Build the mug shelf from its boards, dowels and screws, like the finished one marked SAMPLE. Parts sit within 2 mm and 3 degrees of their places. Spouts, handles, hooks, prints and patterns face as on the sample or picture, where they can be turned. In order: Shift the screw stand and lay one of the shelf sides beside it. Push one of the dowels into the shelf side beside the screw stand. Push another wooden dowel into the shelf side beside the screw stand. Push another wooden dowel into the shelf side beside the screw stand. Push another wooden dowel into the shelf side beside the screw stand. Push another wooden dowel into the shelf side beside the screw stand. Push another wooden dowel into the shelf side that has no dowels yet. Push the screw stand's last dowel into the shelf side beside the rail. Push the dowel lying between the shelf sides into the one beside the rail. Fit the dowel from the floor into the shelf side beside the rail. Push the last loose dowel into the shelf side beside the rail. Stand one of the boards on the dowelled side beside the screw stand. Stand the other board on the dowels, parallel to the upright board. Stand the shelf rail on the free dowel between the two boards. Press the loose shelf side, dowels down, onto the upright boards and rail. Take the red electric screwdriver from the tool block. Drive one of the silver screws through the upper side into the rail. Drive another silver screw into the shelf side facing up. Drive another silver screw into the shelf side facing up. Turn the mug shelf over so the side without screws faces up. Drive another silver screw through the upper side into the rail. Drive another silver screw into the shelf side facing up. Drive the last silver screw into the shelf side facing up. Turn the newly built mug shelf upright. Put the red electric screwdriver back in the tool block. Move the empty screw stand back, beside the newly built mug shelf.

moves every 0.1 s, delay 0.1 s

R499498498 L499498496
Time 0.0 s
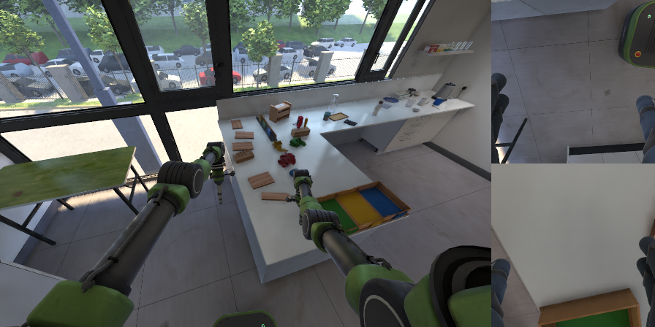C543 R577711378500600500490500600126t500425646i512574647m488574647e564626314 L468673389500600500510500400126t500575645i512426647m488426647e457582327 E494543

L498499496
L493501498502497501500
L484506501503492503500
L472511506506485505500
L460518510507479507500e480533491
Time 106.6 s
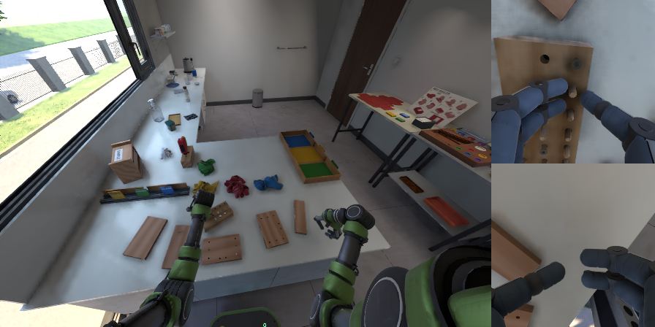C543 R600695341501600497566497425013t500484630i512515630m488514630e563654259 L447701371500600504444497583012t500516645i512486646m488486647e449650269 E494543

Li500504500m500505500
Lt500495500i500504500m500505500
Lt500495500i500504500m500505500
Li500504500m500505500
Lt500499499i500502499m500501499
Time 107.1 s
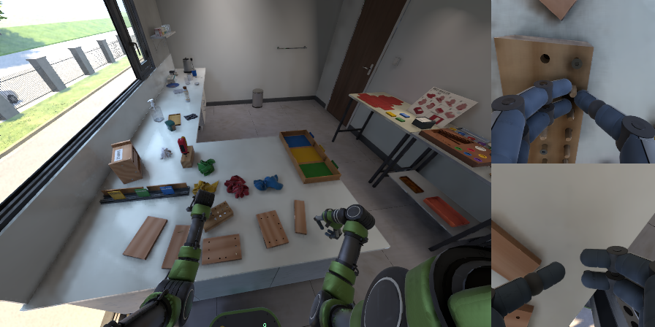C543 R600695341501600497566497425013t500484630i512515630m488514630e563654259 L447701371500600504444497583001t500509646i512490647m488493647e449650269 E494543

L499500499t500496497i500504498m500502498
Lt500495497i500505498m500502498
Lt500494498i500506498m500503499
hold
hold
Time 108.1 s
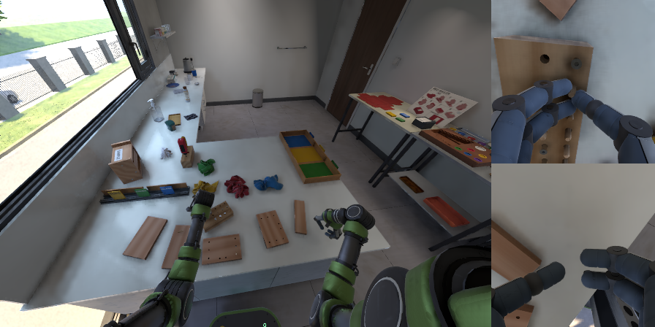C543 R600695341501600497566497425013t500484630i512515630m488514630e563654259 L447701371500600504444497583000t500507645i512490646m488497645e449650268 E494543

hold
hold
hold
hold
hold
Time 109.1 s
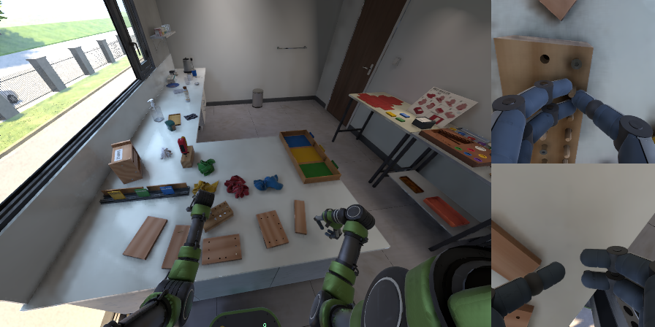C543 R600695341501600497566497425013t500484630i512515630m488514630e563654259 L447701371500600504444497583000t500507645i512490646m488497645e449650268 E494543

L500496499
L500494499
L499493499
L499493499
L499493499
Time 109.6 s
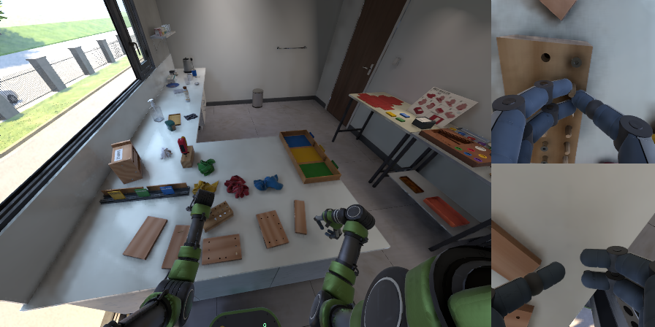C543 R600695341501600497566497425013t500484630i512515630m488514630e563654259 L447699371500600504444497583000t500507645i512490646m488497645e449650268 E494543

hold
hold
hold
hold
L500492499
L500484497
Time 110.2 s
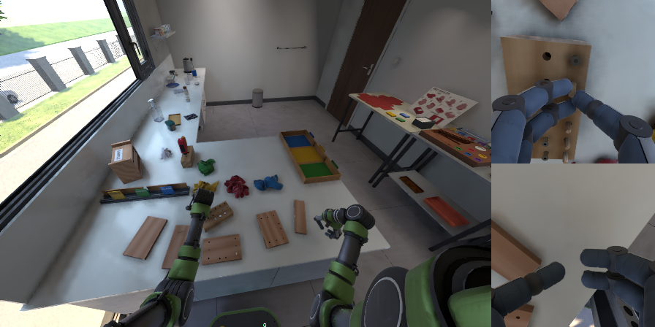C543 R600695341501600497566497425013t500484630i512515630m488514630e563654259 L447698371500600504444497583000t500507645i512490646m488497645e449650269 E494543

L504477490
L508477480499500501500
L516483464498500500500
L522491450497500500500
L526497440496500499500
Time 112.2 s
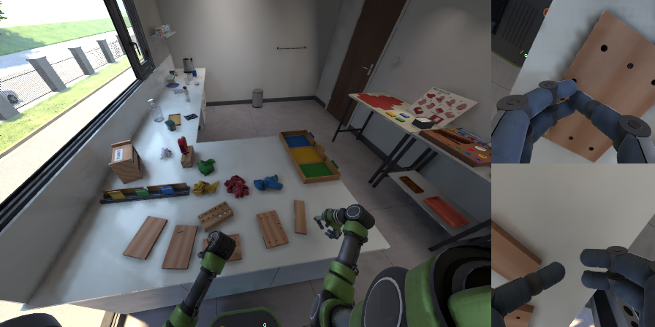C543 R600695341501600497566497425013t500484630i512515630m488514630e563654259 L472702317500600493444506583000t500505644i512495645m488496645e442655230 E494543

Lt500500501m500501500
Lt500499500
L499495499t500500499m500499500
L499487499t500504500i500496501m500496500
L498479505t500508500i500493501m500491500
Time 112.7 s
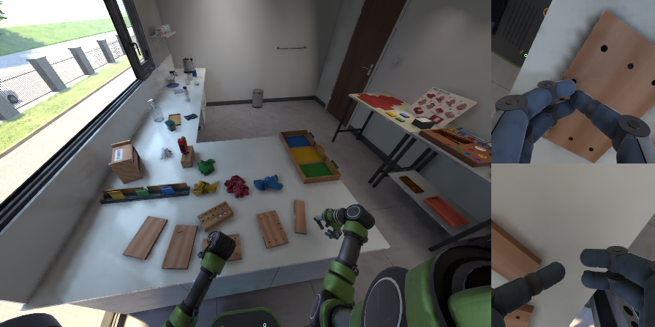C543 R600695341501600497566497425013t500484630i512515630m488514630e563654259 L472702317500600493444506583000t500506645i512494645m488496646e442655230 E494543

L495474517501500500500t500509501i500492501m500491501
L490477533502500500500m500493501
L486485549503500500500
L483493559504500500500
L482498564504500500500
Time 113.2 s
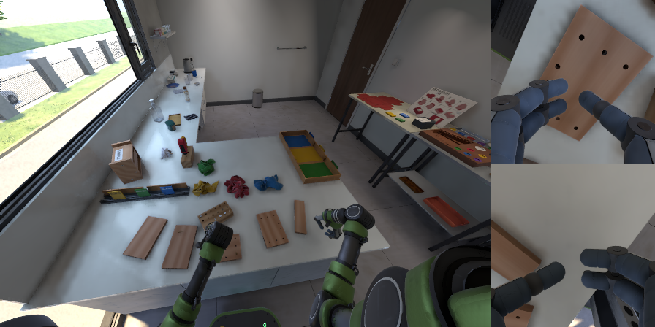C543 R600695342501600497566497425013t500484630i512515630m488514630e563654260 L469694326501600495444505583011t500515645i512486646m488487647e445655237 E494543

L481499565505500500500
L481499565505500500500
L481499563505500501500
L482499560504500501500
L485501551504501500500
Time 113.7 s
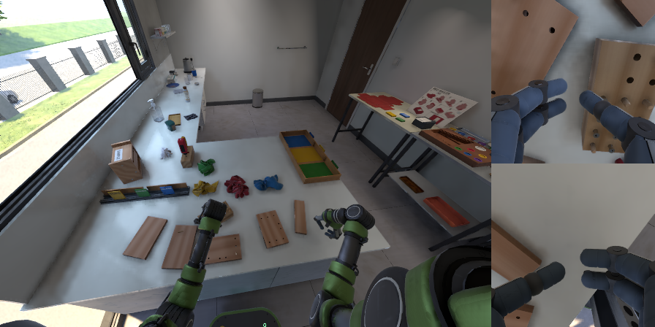C543 R600695341501600497566497425013t500484630i512515630m488514630e563654259 L462693353501600500444500583012t500515645i512486646m488486647e450653256 E494543

L489503538
L493504523503500500500
L496502511
hold
hold
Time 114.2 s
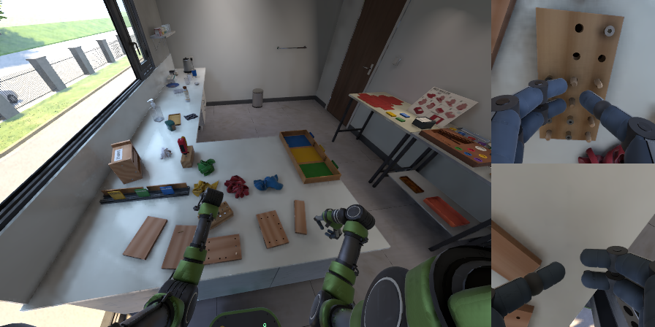C543 R600695341501600497566497425013t500484630i512515630m488514630e563654259 L458694369500600504444497583012t500515645i512486646m488486647e451650268 E494543

hold
hold
L500506499
L500513498499500500500
L500517498
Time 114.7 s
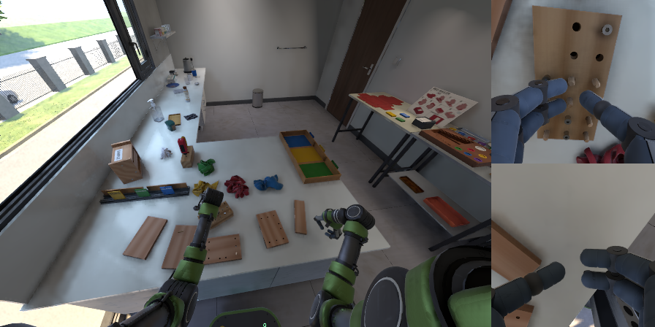C543 R600695341501600497566497425013t500484630i512515630m488514630e563654259 L458695369500600504444497583012t500515645i512486646m488486647e451650268 E494543

L500516498
L499511499
hold
hold
hold
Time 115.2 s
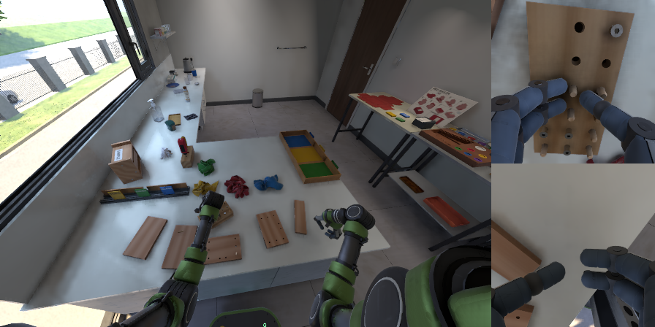C543 R600695341501600497566497425013t500484630i512515630m488514630e563654259 L458701369500600503444497583012t500515645i512485646m488486647e451650268 E494543

hold
hold
hold
Lm500499500
hold
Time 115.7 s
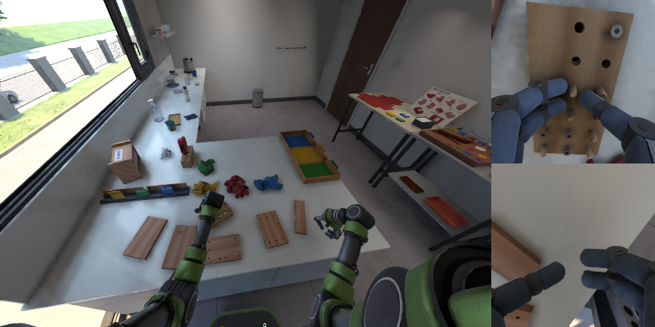C543 R600695341501600497566497425013t500484630i512515630m488514630e563654259 L458701369500600503444497583012t500515645i512486646m488486647e451650268 E494543

Li500500501
hold
hold
hold
hold
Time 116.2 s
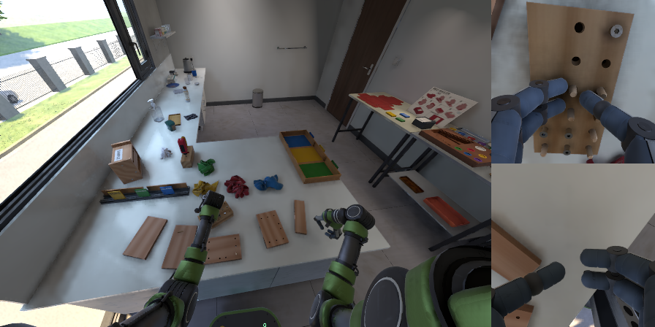C543 R600695341501600497566497425013t500484630i512515630m488514630e563654259 L458700369500600503444497583012t500515645i512486647m488485647e451650268 E494543

hold
hold
hold
hold
Lt500497500i500504500m500503500
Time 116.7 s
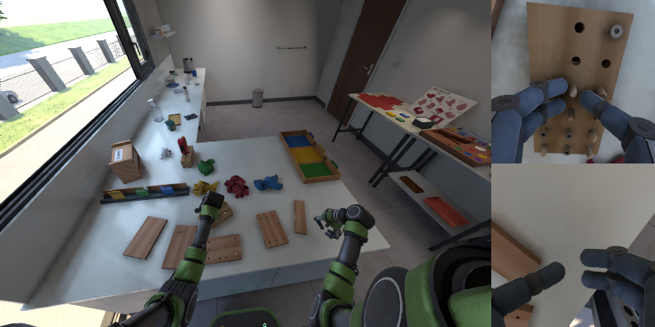C543 R600695341501600497566497425013t500484630i512515630m488514630e563654259 L458700369500600503444498583012t500515645i512486647m488485647e451650268 E494543

Lt500495500i500506500m500505500
Lm500505500
Lt500495500i500506500m500505500
Lt500495500i500506500m500505500
Lt500500499i500501500m500505500
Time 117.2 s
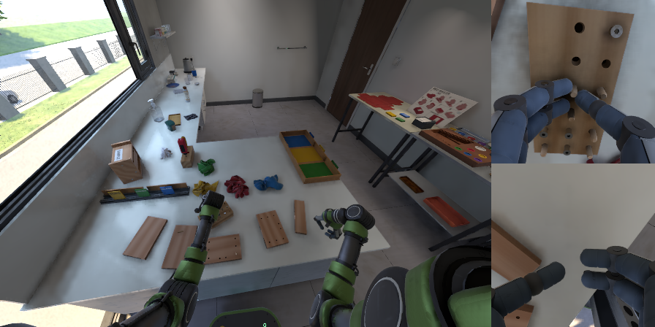C543 R600695341501600497566497425013t500484630i512515630m488514630e563654259 L458700369500600503444497583002t500510646i512491647m488491647e451650268 E494543

Lt500498499i500503499m500501499
L499501499t500495497i500505497m500502498
Lm500502498
hold
hold
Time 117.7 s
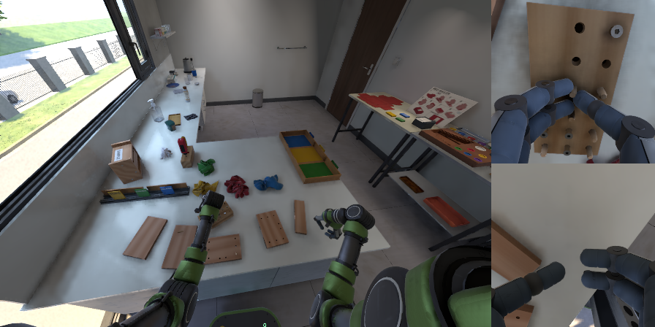C543 R600695341501600497566497425013t500484630i512515630m488514630e563654259 L458701369500600503444498583000t500509645i512491647m488495645e451650268 E494543

Lt500496499
hold
hold
hold
hold
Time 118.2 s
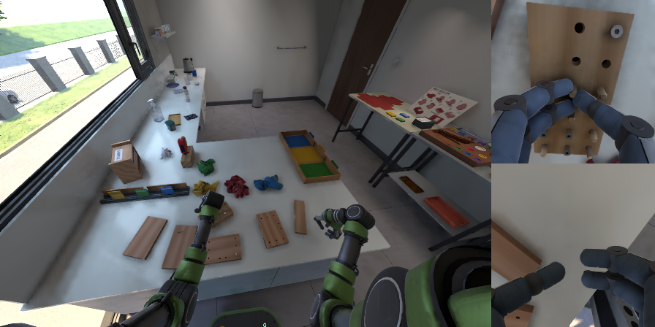C543 R600695341501600497566497425013t500484630i512515630m488514630e563654259 L458701369500600503444497583000t500508645i512491647m488495645e451650268 E494543

hold
L499498499
L499497499
L499494499
L499492499i500507498
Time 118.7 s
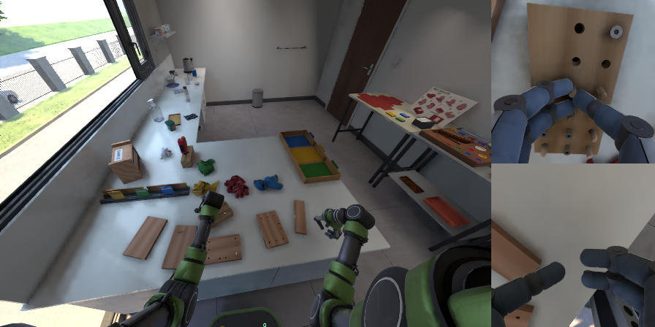C543 R600695341501600497566497425013t500484630i512515630m488514630e563654259 L458700369500600503444497583000t500508645i512491647m488495645e451650268 E494543

L500490499
L500489499
L500488499
L499488499
hold
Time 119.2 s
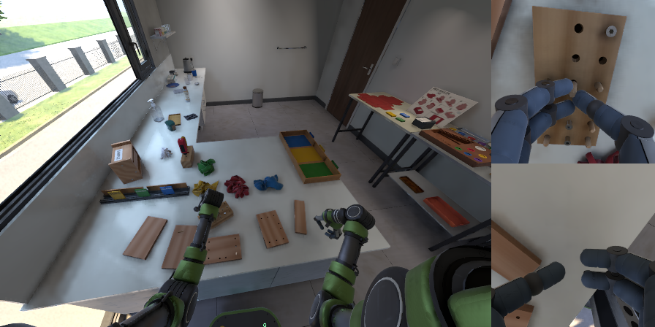C543 R600695341501600497566497425013t500484630i512515630m488514630e563654259 L458696369500600503444497583000t500508645i512491647m488495645e451650268 E494543

hold
hold
L500499499
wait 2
L499495499
L499492498
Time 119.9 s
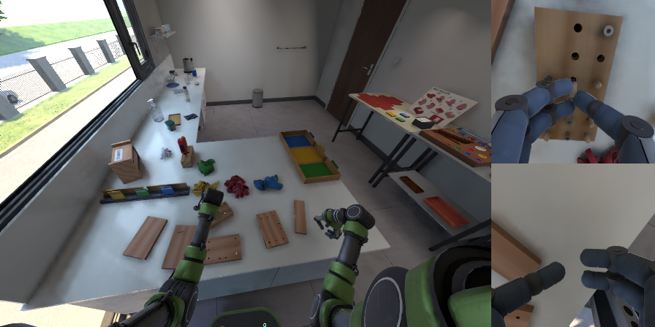C543 R600695341501600497566497425013t500484630i512515630m488514630e563654259 L458695369500600503444497583000t500508645i512491647m488495645e451650268 E494543

L500489494
L502490488
L504493482
L505496477
L506499475
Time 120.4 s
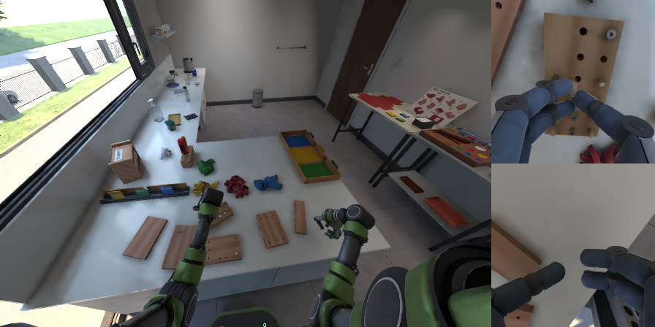C543 R600695341501600497566497425013t500484630i512515630m488514630e563654259 L458691366500600503444497583000t500508645i512491647m488495645e451650266 E494543

L507499474
L506500475
L505500478
L503500485
hold
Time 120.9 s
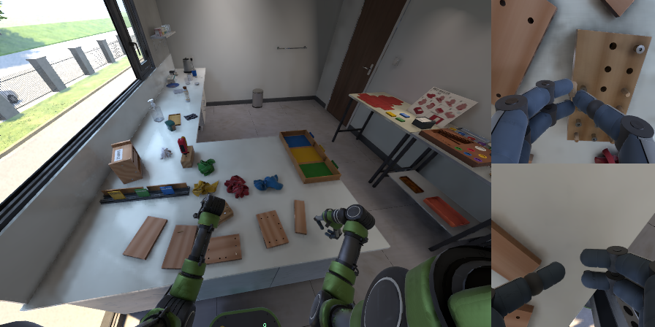C543 R600695341501600497566497425013t500484630i512515630m488514630e563654259 L461691357500600503444497583000t500508645i512491647m488495645e450653258 E494543

L500499497
hold
hold
L501499492
L504499484499500500500
L506499474498500500500
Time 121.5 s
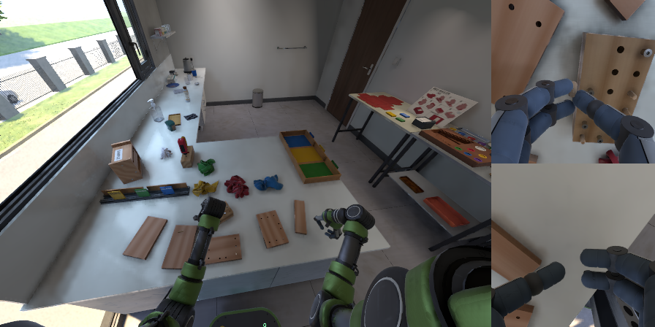C543 R600695341501600497566497425013t500484630i512515630m488514630e563654259 L462691354500600503444497583000t500508645i512491647m488495645e450653256 E494543

L508499469
L509499466497500499500
L509499465
L509499465497500499500
L509499465497500500500t500497499i500508496
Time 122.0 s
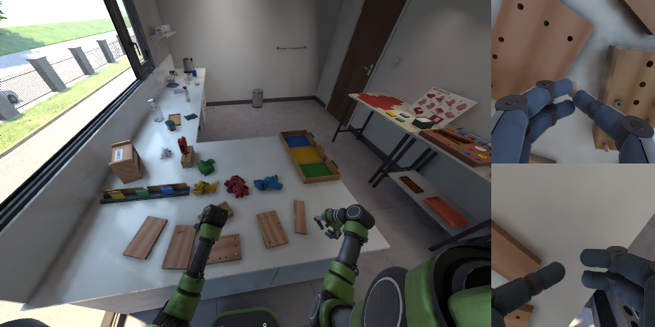C543 R600695341501600497566497425013t500484630i512515630m488514630e563654259 L465691343501600500444500583000t500508645i512491647m488495645e449654247 E494543

L508500464497500500500
L509499465497500500500
L508500465497500499500
L509502467497500499500
L508507469
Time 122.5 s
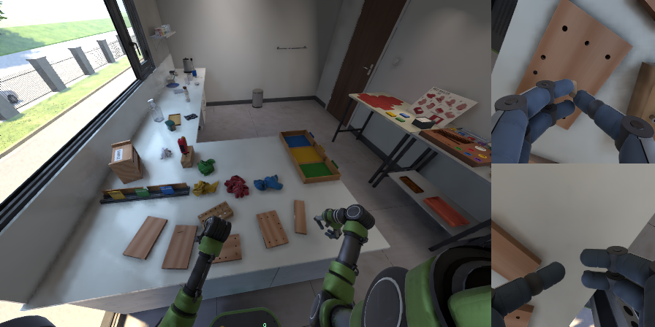C543 R600695341501600497566497425013t500484630i512515630m488514630e563654259 L469691328501600497444503583000t500509645i512492647m488495645e446655238 E494543

L507512473498500500500
L505518479498500500500
L503522486
L501524492
L500522496
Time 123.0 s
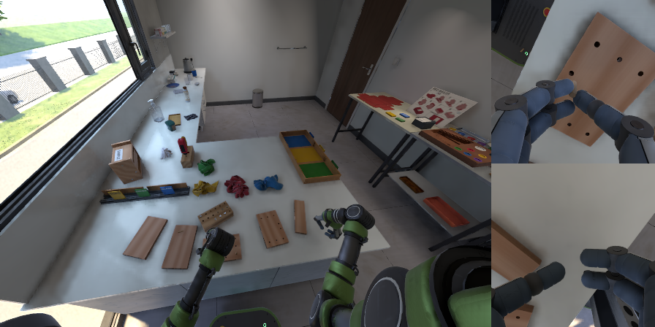C543 R600695341501600497566497425013t500484630i512515630m488514630e563654259 L472696318501600494444506583000t500509645i512492647m488495645e442655231 E494543

L500514498
L500507499
hold
L499500499
hold
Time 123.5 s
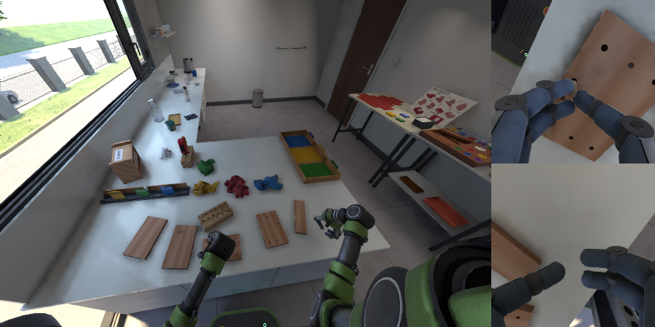C543 R600695341501600497566497425013t500484630i512515630m488514630e563654259 L472702317501600493444506583000t500509645i512492647m488495645e442655230 E494543

hold
L500502499
L500505500
L500506500
L500506500
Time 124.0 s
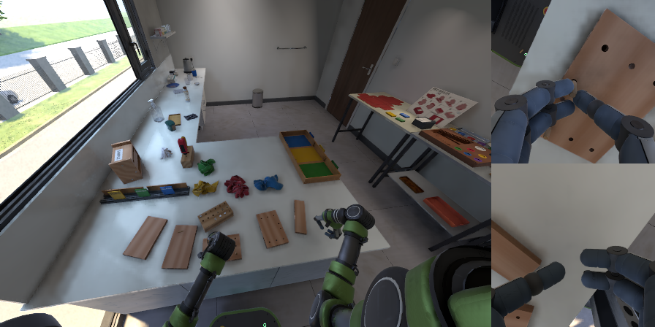C543 R600695341501600497566497425013t500484630i512515630m488514630e563654259 L472703317501600493444506583000t500509645i512492647m488495645e442655230 E494543

L499506499
L499505499
L499504499i500506497
hold
hold
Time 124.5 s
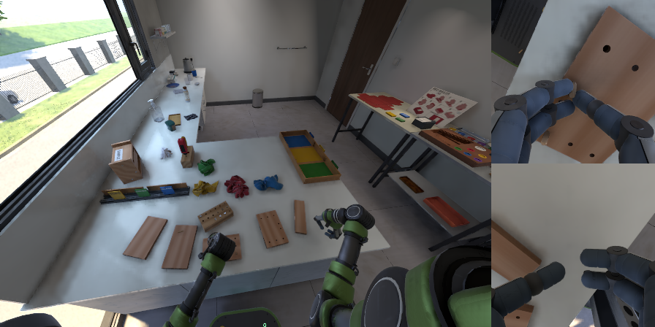C543 R600695341501600497566497425013t500484630i512515630m488514630e563654260 L472705318501600493444506583000t500508645i512491647m488495645e442655230 E494543

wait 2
Lt500499500i500504499
Lt500501500i500501500
Lt500502500i500499500m500498500
Lt500503500i500497500m500497500
Lt500504500i500496499m500495500
Lt500505500i500495500m500494501
Lm500494501
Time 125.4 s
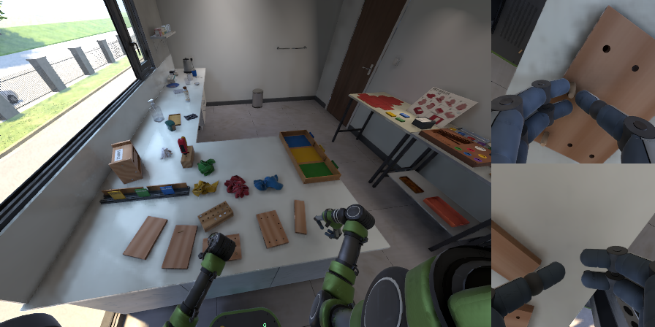C543 R600695341501600497566497425013t500484630i512515630m488514630e563654259 L472705318501600493444506583005t500512645i512488646m488492645e442655230 E494543

Lt500503500i500499500m500495501
hold
Lm500498501
L500496499
L500490499
L501486496503500501500
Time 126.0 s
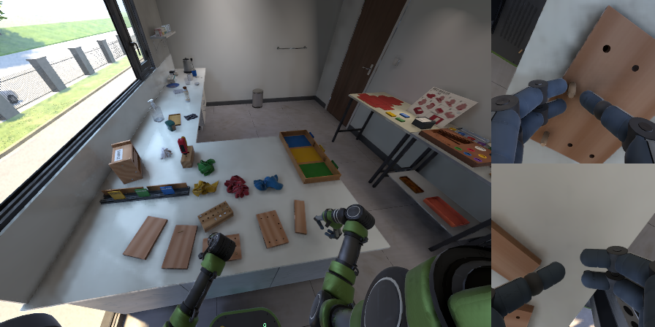C543 R600695341501600497566497425013t500484630i512515630m488514630e563654259 L472705318501600493444506583012t500515645i512485646m488486646e442655230 E494543

L502487490508500504500
L503491485512500506500
L505495482514501506500
L504500485512501505500
L502504490
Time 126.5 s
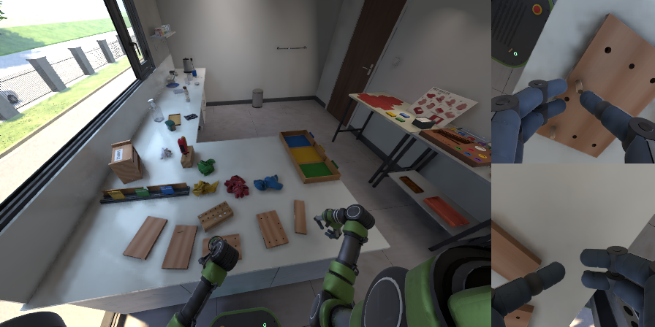C543 R600695341501600497566497425013t500484630i512515630m488514630e563654259 L473701314496600504444494583013t500515645i512485646m488486647e438654225 E494543

L500509496
L500513499
L500515500
L500516499500500500500t500501501
L500515499
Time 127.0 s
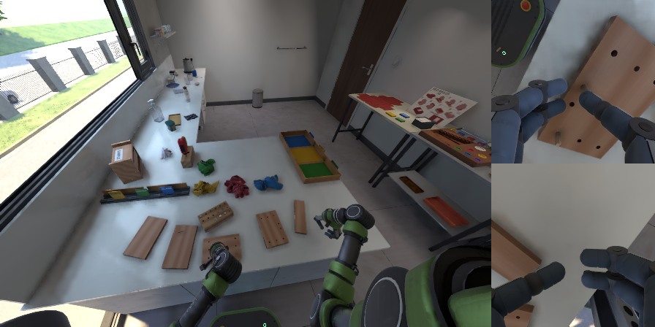C543 R600695342501600497566497425013t500484630i512515630m488514630e563654260 L473704312493599511445487583012t500515645i512485646m488486647e435653223 E494543

L501514498
Lt500502502
Lt500503503
hold
hold
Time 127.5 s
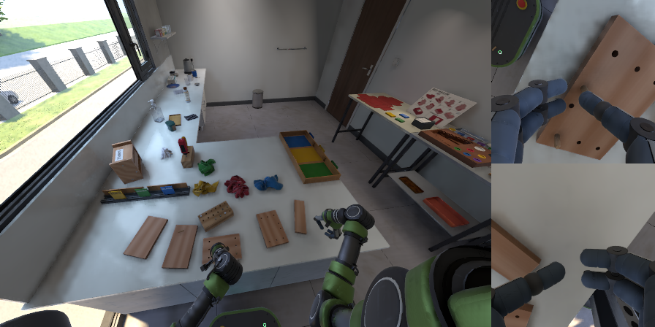C543 R600695342501600497566497425013t500484630i512515630m488514630e563654260 L473705313492599513445484582012t500514644i512485646m488486647e434653224 E494543

L500506499t500503504
L500497499
L499483500t500503504
L498471505
L493466519t500501500
L488471533498500498500t500498498
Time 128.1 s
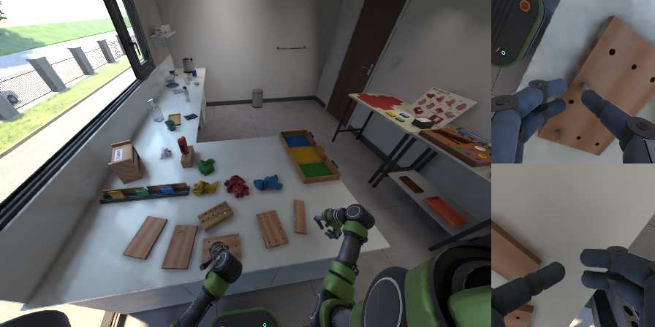C543 R600695341501600497566497425013t500484630i512515630m488514630e563654259 L473700313493599511445487582015t500517648i512485646m488486647e435653223 E494543

L483483548
L481491557498500498500
L480497562498500498500t500500499
L479499563
L478499563499500498500
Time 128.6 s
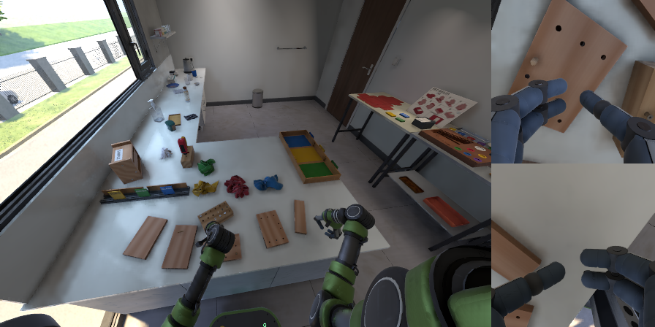C543 R600695342501600497566497425013t500484630i512515630m488514630e563654260 L467693332495600508445491583013t500515646i512485646m488486647e444655235 E494543

L478499562499500498500
L479499562499500498500
L479499561499500498500
L480499559499500498500
L481500554499500498500
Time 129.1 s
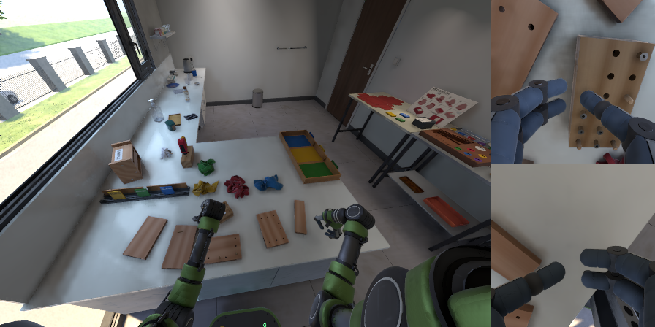C543 R600695341501600497566497425013t500484630i512515630m488514630e563654259 L459693358498600505445495583013t500516646i512485646m488486647e450653257 E494543

L485502542
L490504529
L494503515
hold
L499500501500500500500
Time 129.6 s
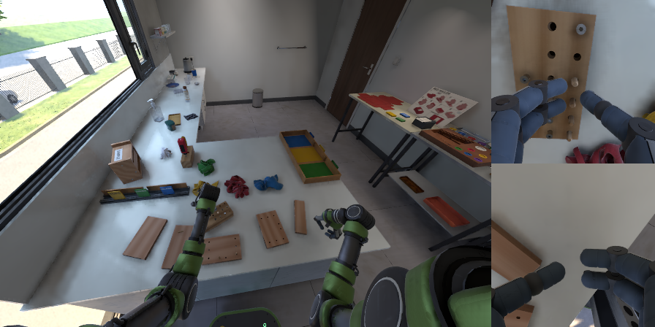C543 R600695341501600497566497425013t500484630i512515630m488514630e563654259 L454694375500600504444497583013t500516646i512485646m488486647e451648272 E494543

hold
hold
hold
hold
hold
L500506498
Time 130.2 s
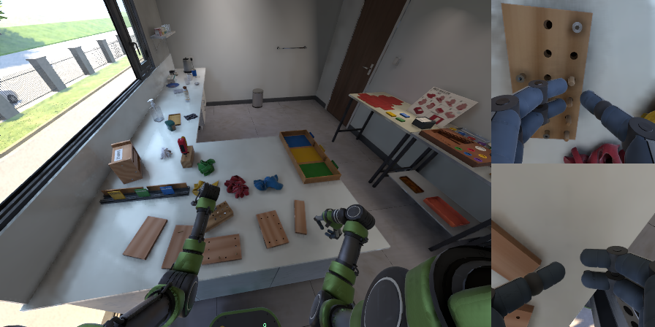C543 R600695341501600497566497425013t500484630i512515630m488514630e563654259 L453694375500600504444497583013t500516646i512485646m488486647e451648273 E494543

L500512498
L500517498
L499517498
L499511499
hold
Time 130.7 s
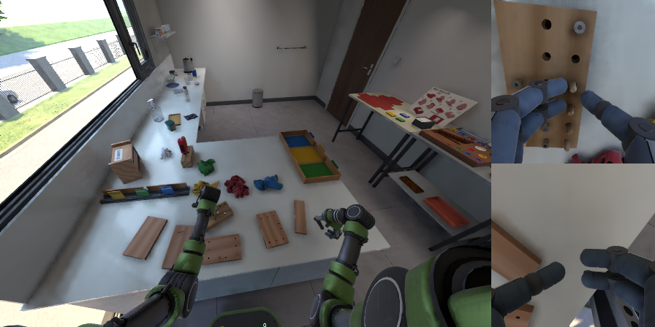C543 R600695341501600497566497425013t500484630i512515630m488514630e563654259 L454699375500600504444497583013t500516646i512485646m488486647e451648273 E494543

L500501499
hold
hold
hold
hold
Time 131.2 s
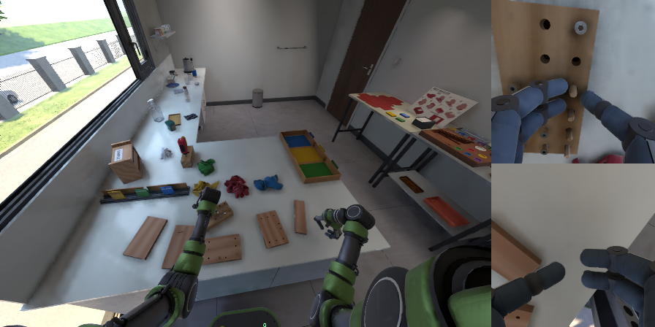C543 R600695341501600497566497425013t500484630i512515630m488514630e563654259 L454701375500600504444497583013t500516646i512486646m488486647e451648273 E494543

hold
Li500499501
hold
hold
hold
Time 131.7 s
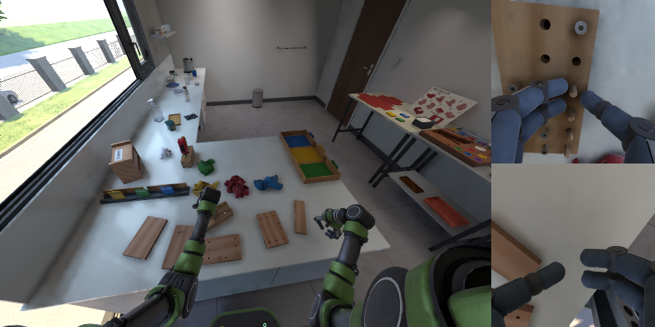C543 R600695341501600497566497425013t500484630i512515630m488514630e563654259 L454701375500600504444497583013t500516646i512486646m488486647e451648273 E494543

hold
hold
hold
hold
Lt500496500i500503500m500503500
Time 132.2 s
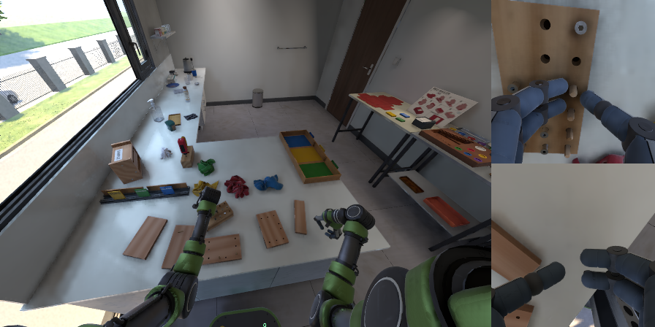C543 R600695341501600497566497425013t500484630i512515630m488514630e563654259 L454701375500600504444497583013t500516646i512486647m488486647e451648273 E494543

L499500499t500495500i500505500m500505500
Lt500495500
Lt500495500i500505500m500505500
Lt500495500i500505500m500505500
Lt500499500i500501500m500505500
